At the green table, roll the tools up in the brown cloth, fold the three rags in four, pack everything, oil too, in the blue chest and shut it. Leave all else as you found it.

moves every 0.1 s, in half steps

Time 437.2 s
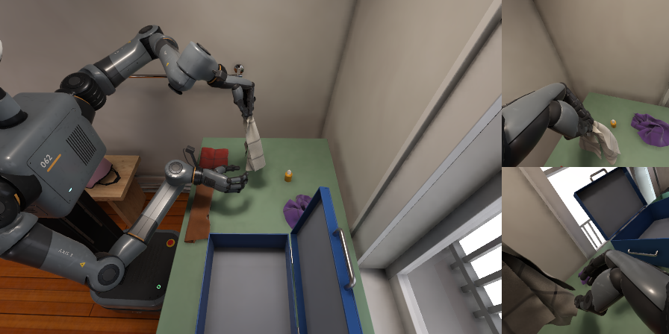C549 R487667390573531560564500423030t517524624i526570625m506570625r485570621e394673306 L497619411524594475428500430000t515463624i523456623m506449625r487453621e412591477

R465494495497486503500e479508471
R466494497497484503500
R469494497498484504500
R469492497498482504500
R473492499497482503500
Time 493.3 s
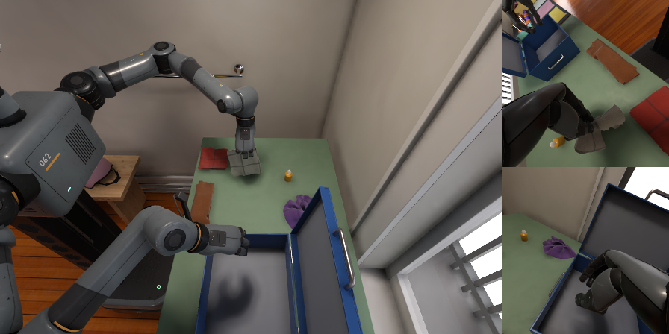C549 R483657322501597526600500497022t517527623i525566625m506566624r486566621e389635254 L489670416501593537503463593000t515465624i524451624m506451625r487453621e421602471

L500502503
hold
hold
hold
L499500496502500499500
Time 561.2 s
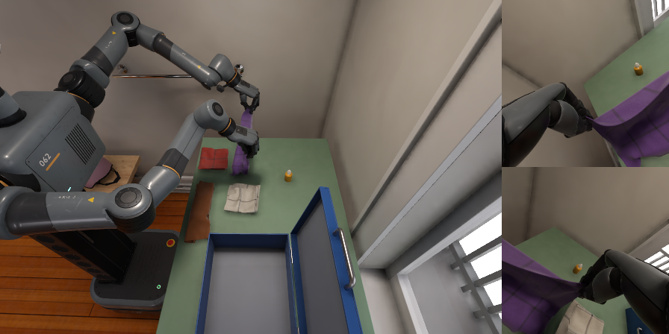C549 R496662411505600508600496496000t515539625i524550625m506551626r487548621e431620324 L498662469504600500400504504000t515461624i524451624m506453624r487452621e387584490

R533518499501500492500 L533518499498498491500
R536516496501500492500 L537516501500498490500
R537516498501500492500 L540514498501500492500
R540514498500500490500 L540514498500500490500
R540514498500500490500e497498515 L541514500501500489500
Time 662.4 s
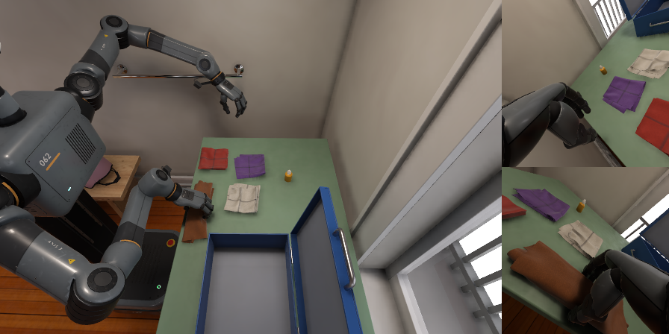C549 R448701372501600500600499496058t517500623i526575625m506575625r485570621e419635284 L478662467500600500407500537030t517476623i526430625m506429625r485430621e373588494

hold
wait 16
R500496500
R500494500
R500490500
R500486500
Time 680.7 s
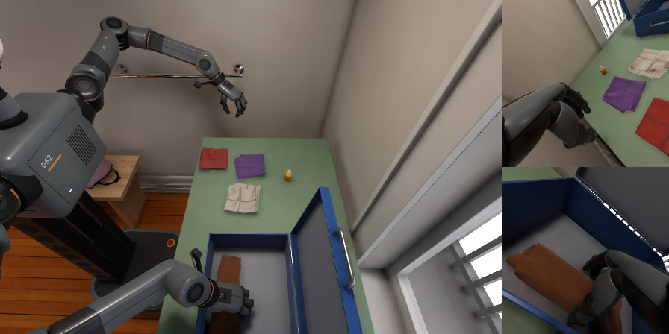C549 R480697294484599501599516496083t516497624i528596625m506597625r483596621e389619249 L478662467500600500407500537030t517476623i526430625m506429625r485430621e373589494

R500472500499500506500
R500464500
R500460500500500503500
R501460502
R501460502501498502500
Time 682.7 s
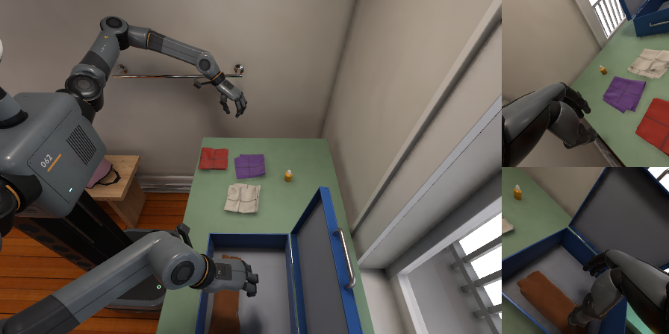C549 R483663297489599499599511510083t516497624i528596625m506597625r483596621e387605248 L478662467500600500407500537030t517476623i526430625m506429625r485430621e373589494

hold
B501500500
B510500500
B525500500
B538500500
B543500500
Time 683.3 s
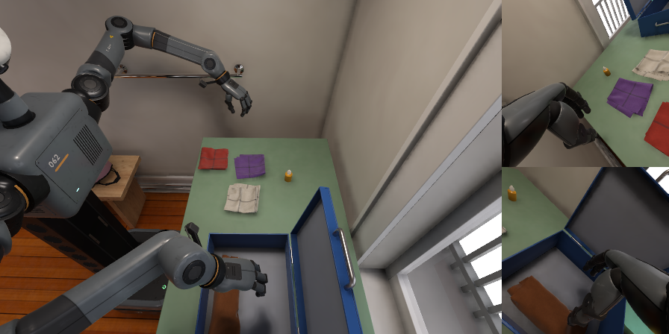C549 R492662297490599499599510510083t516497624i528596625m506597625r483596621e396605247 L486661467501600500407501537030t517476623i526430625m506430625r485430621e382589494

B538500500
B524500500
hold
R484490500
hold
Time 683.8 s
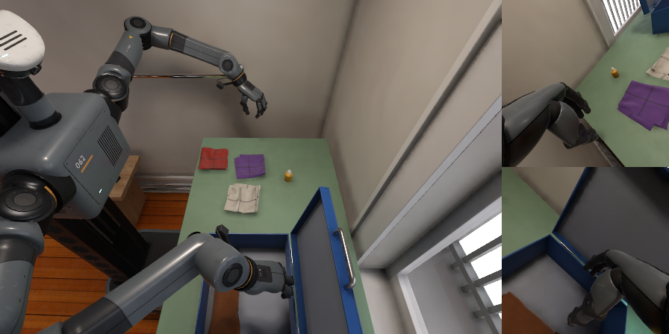C549 R504663296489599499599511510083t516497624i528596625m506597625r483596621e407605247 L498662467500600500407500537030t517476623i526430625m506429625r485430621e393589493

hold
hold
hold
hold
hold
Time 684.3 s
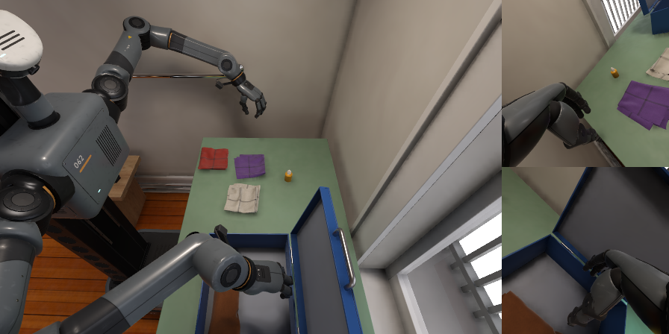C549 R504663296489599499599511510083t516497624i528596625m506597625r483596621e407605247 L498662467500600500407500537030t517476623i526430625m506429625r485430621e393589493

R495498504500498500500t500505500i500495500m500495500r500496500
R498502510500496500500t500511500i499490500m500489500r501490500
R494502518500494500500t500512500i499488500m500488500r501489500
R489498525500490497500t500511500i499489500m500488500r501489500
R484496534500486497500t500511500i499489500m500488500r501488500
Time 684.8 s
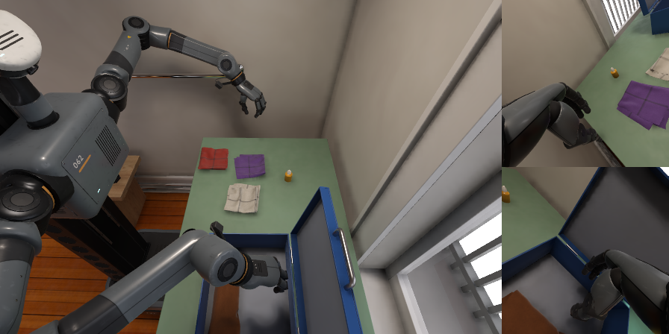C549 R502663300490599498598510515058t516509624i527583625m506584625r484584621e407605247 L498662467500600500407500537030t517476623i526430625m506429625r485430621e393589493

R480498542500484497500t500510500i499489500m500488500r501488500
R478500552500480497500t500509500i500495500m500495500r500495500
R476500559502478496500t500502500i500496500m500496500r500496500
R471498566502474496500t500503500
R468498571502472496500t500501500i500497500
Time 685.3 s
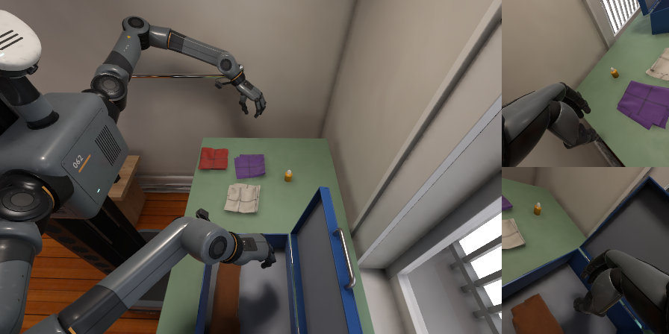C549 R496663314494600497594507534037t516519624i526573625m506572625r485573621e408607247 L498662467500600500407500537030t517476623i526430625m506429625r485430621e393589493

R468498574502472499500t501507499i500495499m500497499
R469500575502474499500t500501500i500500499m500501500
R470500574503474497500i500501500m500501500
R470500574503474497500e527510514
R469500572502474499500e528510515
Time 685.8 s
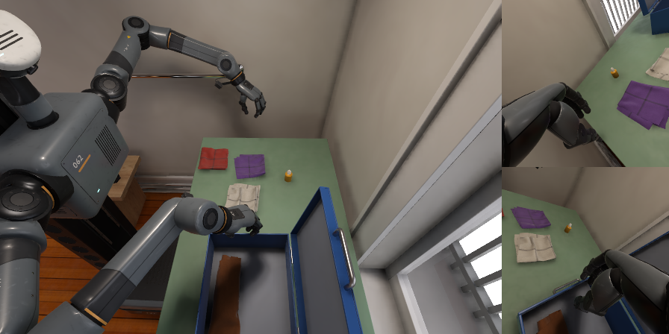C549 R488663334497600498583504556033t517522624i526572624m506572624r485573621e414610250 L498662467500600500407500537030t517476623i526430625m506429625r485430621e393589493

R469500575502476499500e535514520
R470504574502476499500
R472506573502476499500
R470508574502476499500
R469512572502476499500
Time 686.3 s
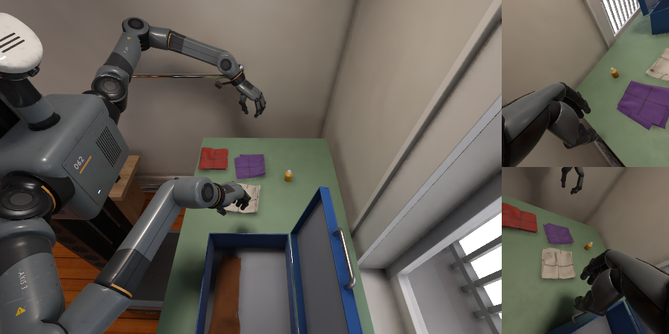C549 R480664354499600498568503574034t517522624i526572625m506572624r485573621e423615256 L498662467500600500407500537030t517476623i526430625m506429625r485430621e393590493

R470512574502478499500
R470516574502478499500
R470518574502478499500
R470520574503478500500
R472522573503478500500
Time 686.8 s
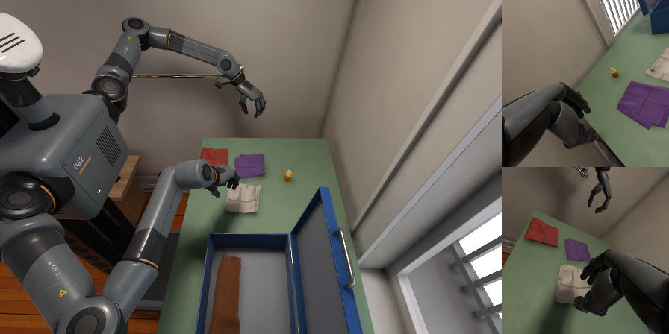C549 R472669374500600499551501586034t517522624i526572625m506572624r485572621e434622267 L498662467500600500407500537030t517476623i526430625m506429625r485430621e393590493

R471524571500478500500e533520553
R472524573502480499500e532516554
R472526573502480499500
R471528571502478499500
R474526571502478499500
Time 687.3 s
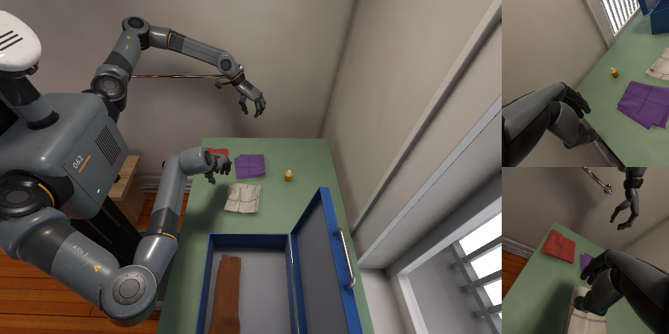C549 R464676393500600499532501595034t517521624i526572625m506572624r485572621e442627282 L498662467500600500407500537030t517476623i526430625m506429625r485430621e393589493

R475526567503480500500
R475528567503480500500
R475530567502480499500
R477534566502482499500
R477536560503484500500
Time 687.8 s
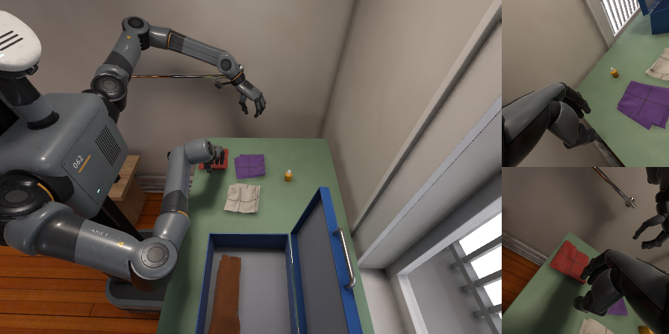C549 R458684412500600500514500599034t517521624i526572625m506572624r485572621e447632298 L498662467500600500407500537030t517476623i526430625m506429625r485430621e393589493

R482536554503484500500
R484532547502486499500
R486528540502488499500
R489522530500492500500
R492518522500494500500
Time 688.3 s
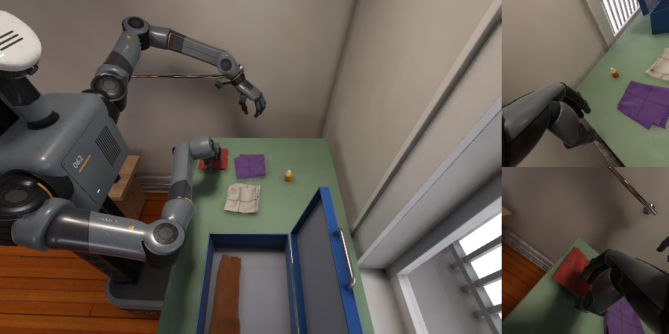C549 R454692424500600500502500600034t517521624i526572625m506572624r485572621e447636311 L498662467500600500407500537030t517476623i526430625m506429625r485430621e393589493

R494512515
R496508511502496499500
hold
R500502500
hold
R500500500
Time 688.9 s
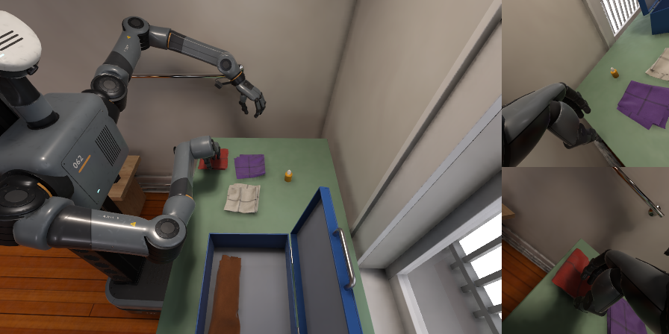C549 R453694426501600501500499600034t517521624i526572625m506572624r485572621e447637313 L498662467500600500407500537030t517476623i526430625m506429625r485430621e393589493

Rt500502500i500498500m500498500r500498500
R500502500t500505499m500499500
R502506499t500502500m500498500
R500510497
R500512497
R502514496500500503500
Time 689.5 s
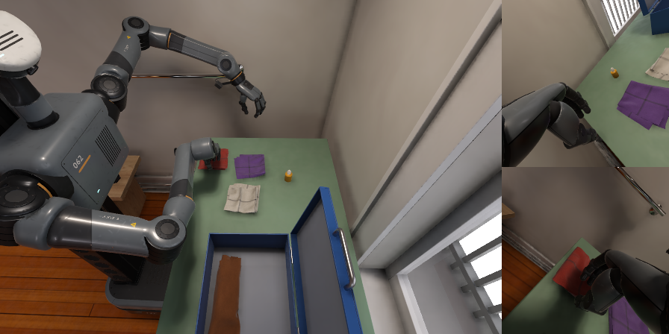C549 R453696426501600501500499600029t517524624i526570625m506570624r485571621e447637313 L498662467500600500407500537030t517476623i526430625m506429625r485430621e393589493

R502514496
R502514496
R500514497
R502512499
R502508499
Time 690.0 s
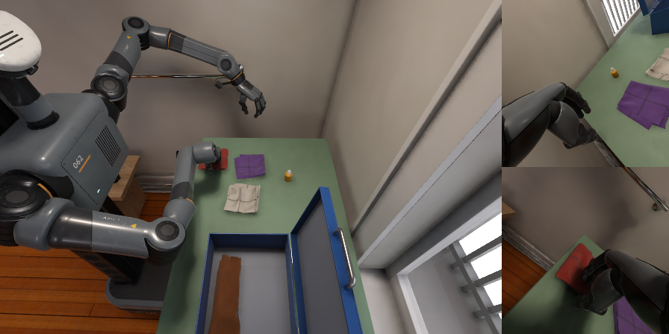C549 R454700425499600501500499600029t517524624i526570625m506570624r485571621e446639313 L498662467500600500407500537030t517476623i526430625m506429625r485430621e393589493

hold
hold
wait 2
R500504500
R500506500
R499506498
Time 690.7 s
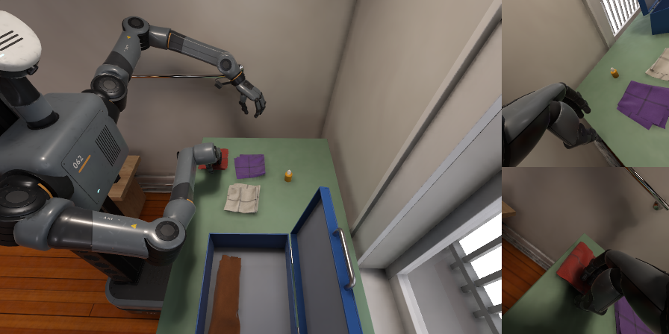C549 R454701425499600501500499600029t517524624i526570625m506570624r485571621e446639313 L498662467500600500407500537030t517476623i526430625m506429625r485430621e393589493

R499506498
R500506500
R500508500
hold
Rm500501501
Ri500501501
Ri500502501m500502501
hold
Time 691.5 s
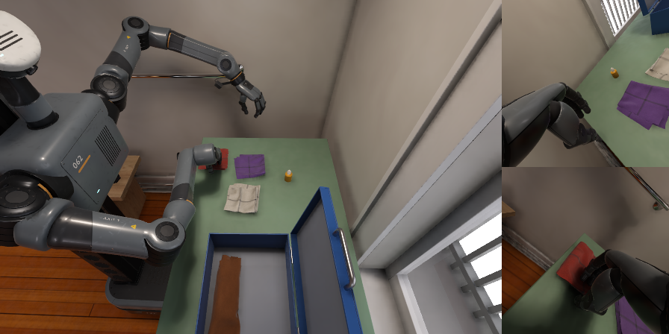C549 R454702425500600502500498600029t517524624i526569625m506569624r485571621e445640313 L497662466500600500407501537030t517476623i526430625m506429625r485430621e393589493

Ri500502500
Ri500502500
Rm500502501
R500506500t500506500i500496500m500496500r500494500
R498506501500500500500
R500506503t500505500i500496500m500495500r501494500
R500506503t500505500i500495500m500496500r501494500
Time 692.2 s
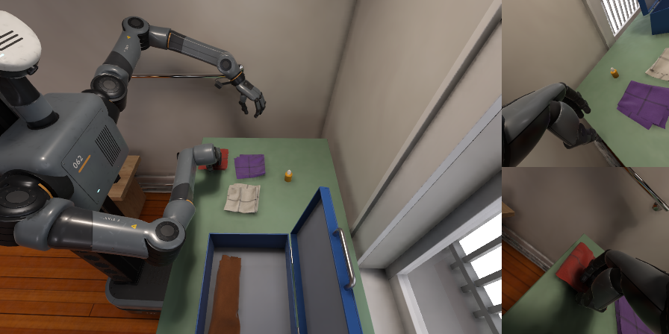C549 R454702426500600502500498600019t517530624i525565624m506565624r486564621e445640313 L498662467500600500407501537030t517476623i526430625m506429625r485430621e393589493

R500506503500500500500t500505500m500496500r501494500
R500506503t500505500i500495500m500496500r501494500
R500506503500502500500t500505500i500495500m500496500r501494500
R501506502t500505500i500495500m500496501r501494500
R501506502500500500500t500506500i499494500m500496501r501494499
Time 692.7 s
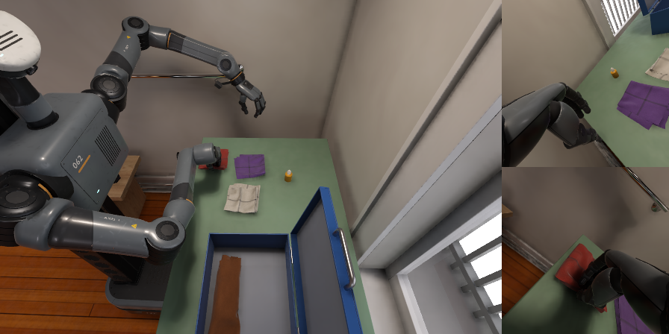C549 R454701427500600503500497600009t517534625i525560625m506559625r487554621e445641314 L497662467500600500407501537030t517476623i526430625m506429625r485430621e393589493

R501506504501500502500i499494500m500495500r501494499
R501508504501500502500t500502499i499493499m500494499r501494500
R501508504i499492499m500493499
R501506502500500500500i499492499
Ri499493498m500494499
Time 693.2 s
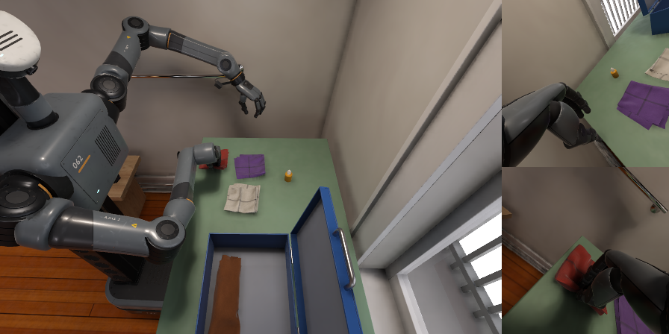C549 R454701428499600505500495600003t517533625i524552625m506554625r487547621e445641315 L497662467500600500407501537030t517476623i526430625m506429625r485430621e393589493

Rm500493499
Rt501511497i500496498m500497498
Rt502519494i499494497m500495497
Rt502525492i499491496m500494496
R502506499
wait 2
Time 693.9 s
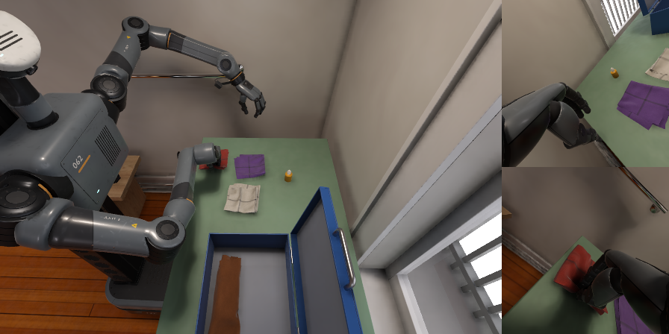C549 R454701428500600505500495600001t516534624i524550625m506553625r487547621e445641315 L497662467500600500407501537030t517476623i526430625m506429625r485430621e393589493

hold
hold
R500500500
R501498502
R503492503
R503484503
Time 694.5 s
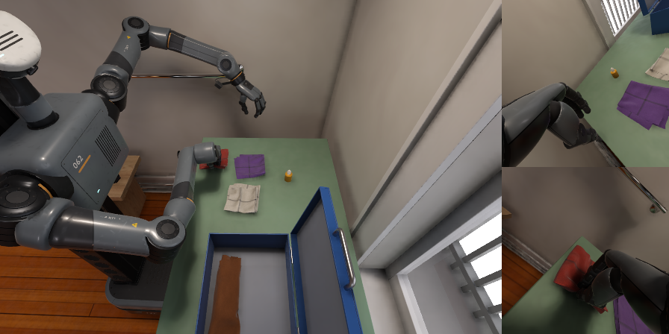C549 R454700429499600504500496600000t516535624i524551625m506552624r487547621e445641315 L498662467500600500407500537030t517476623i526430625m506429625r485430621e393589493

R501480504
R501478504499500498500
R501478504
R501478504
R501480504
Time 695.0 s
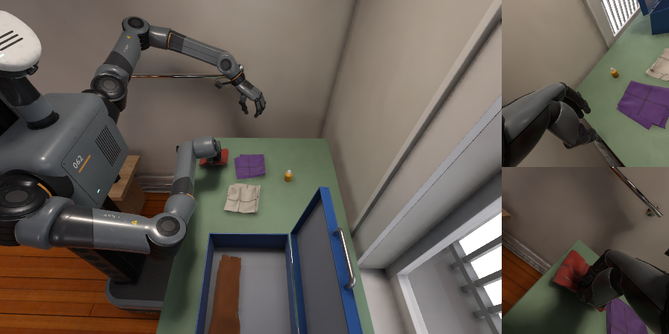C549 R454695430500600504500496600000t516535624i524551625m506552624r487547621e446638316 L498662467500600500407500537030t517476623i526430625m506429625r485430621e393589493

R503480503
R503484503
R501490502
hold
R500498500
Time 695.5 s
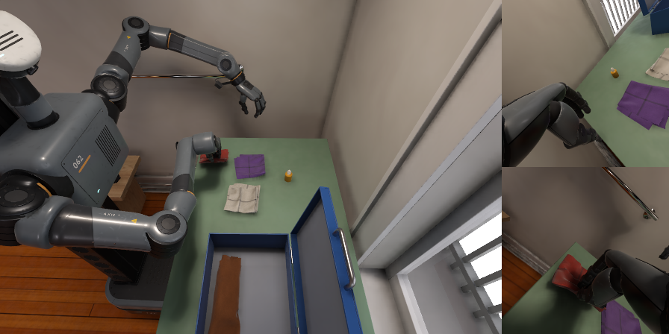C549 R455691431500600504500496600000t516535624i524551625m506552624r487547621e447637316 L498662467500600500407500537030t517476623i526430625m506429625r485430621e393589493

hold
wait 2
R500494503497500500500
R501486507
R500474513497500500500
R503466516496500501500
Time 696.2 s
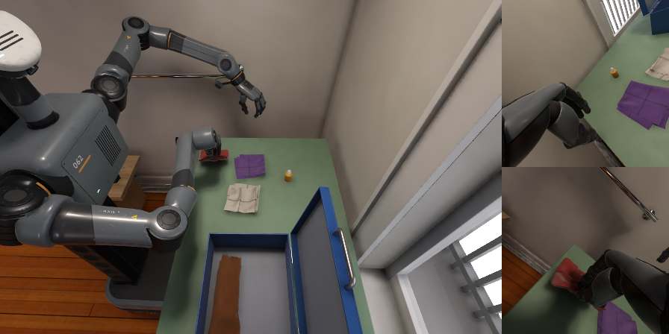C549 R455688432500600501500499600000t516535624i524551625m506552624r487547621e448635318 L498662467500600500407500537030t517476623i526430625m506429625r485430621e393589493

R504458515
R505456512497500500500
R505456506
R506456501
R508456494
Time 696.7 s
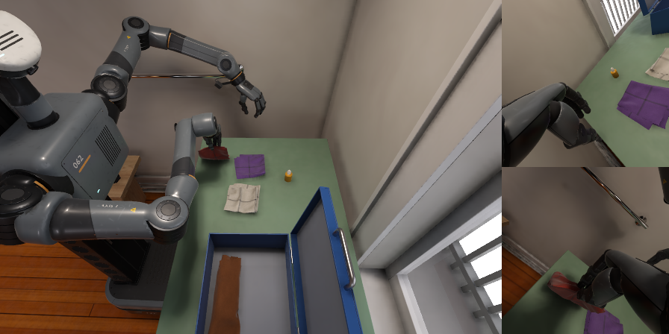C549 R457676434500600500500500600000t516535624i524551625m506552624r487547621e449629321 L498662467500600500407500537030t517476623i526430625m506429625r485430621e393589493

R511458491
R511458488
R513460484e508472488
R515460480e507474484
R515462480
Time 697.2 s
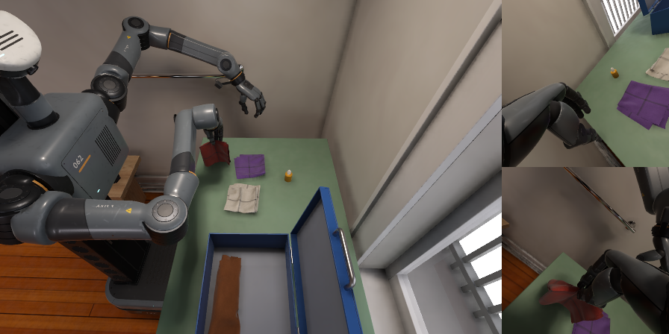C549 R460665430500600500500500600000t516535624i524551625m506552624r487547621e451623318 L498662467500600500407501537030t517476623i526430625m506429625r485430621e393589493

R512472483
R505484488
R502492493
hold
hold
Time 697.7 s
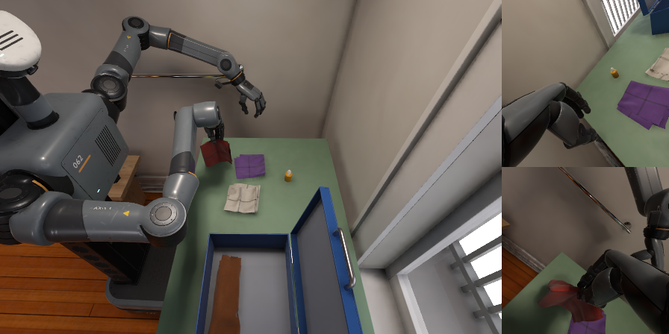C549 R461662428500600500500500600000t516535624i524551625m506552624r487547621e452621316 L498662467500600500407500537030t517476623i526430625m506429625r485430621e393589493

hold
R500500500
hold
hold
hold
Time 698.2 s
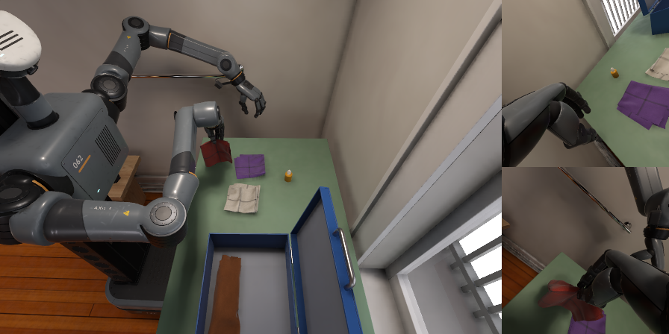C549 R461662428500600500500500600000t516535624i524551625m506552624r487547621e452621316 L498662467500600500407500537030t517476623i526430625m506429625r485430621e393589493

hold
hold
hold
hold
hold
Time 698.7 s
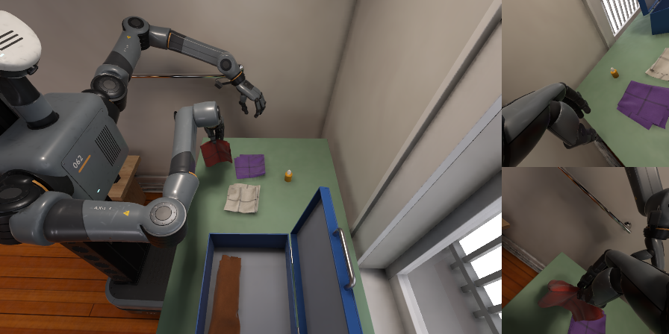C549 R461662428500600500500500600000t516535624i524551625m506552624r487547621e452621316 L498662467500600500407500537030t517476623i526430625m506429625r485430621e393589493

hold
hold
hold
hold
hold
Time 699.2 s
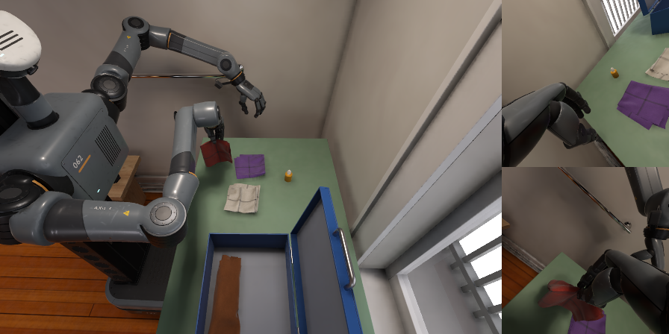C549 R461662428500600500500500600000t516535624i524551625m506552624r487547621e452621316 L498662467500600500407500537030t517476623i526430625m506429625r485430621e393589493

hold
hold
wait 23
R502496496
R502492490
R504488483
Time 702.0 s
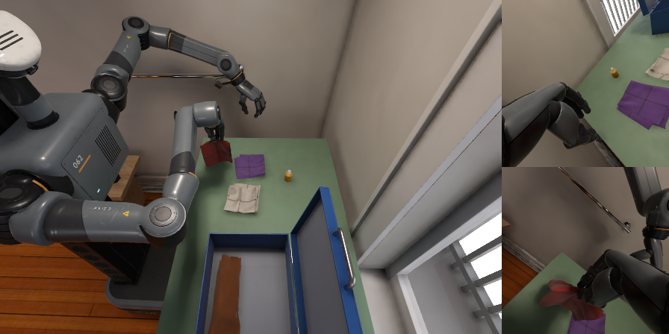C549 R462661427500600500500500600000t516535624i524551625m506552624r487547621e452621315 L498662467500600500407500537030t517476623i526430625m506429625r485430621e393589493

R508486478
R510480471
R511474463
R514468454
R516466448
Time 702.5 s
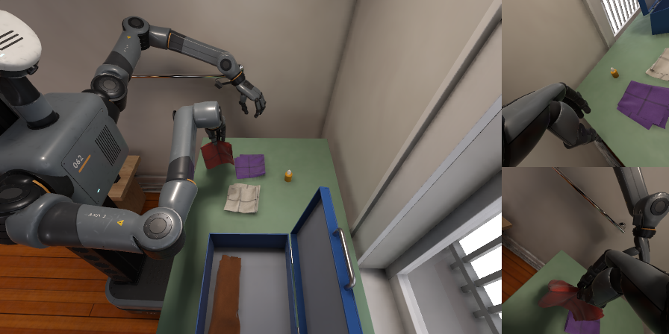C549 R464655419500600500500500600000t516535624i524551625m506552624r487547621e452619307 L498662467500600500407501537030t517476623i526430625m506429625r485430621e393589493

R519464438
R522464430498502501500
R523466424
R523470421
R524478420e479488434
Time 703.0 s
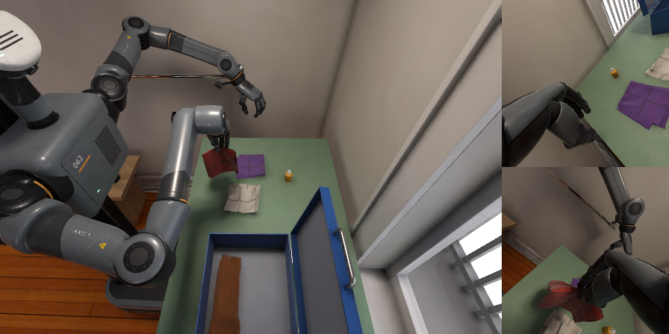C549 R470646400500600500501500600000t516535624i524551625m506552624r487547621e449617292 L498662467500600500407501537030t517476623i526430625m506429625r485430621e393589493

R526482419
R528484417500502500500
R526486416
R526486416
R528486415
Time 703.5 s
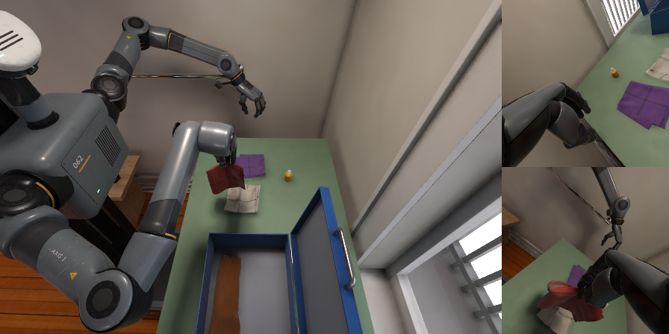C549 R477642378500600500502500600000t516535624i524551625m506552624r487547621e441615276 L498662467500600500407501537030t517476623i526430625m506429625r485430621e393589493

R527488413
R527490413498502501500
R527492413e467492460
R525494414e467490463
R524498413e465492464
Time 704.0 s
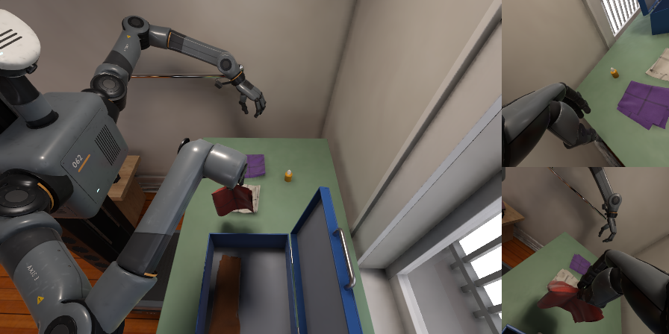C549 R484639354500600500503500600000t516535624i524551625m506552624r487547621e432614264 L498662467500600500407501537030t517476623i526430625m506429625r485430621e393588493

R524500413e469494469 Le500506500
R525498414e473496473
R525500414e471494475
R524500413
R524504410
